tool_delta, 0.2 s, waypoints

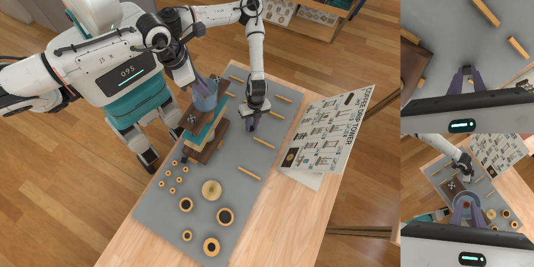R -12 544 395, 39 92 10, 26 0 -97, 22. L 207 929 436, 6 98 -20, 96 0 26, 25. Base. Camera 970, -4 91 40, 100 5 0

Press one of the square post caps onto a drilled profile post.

R507503474501499498500 L494497463503499506475 B500500500
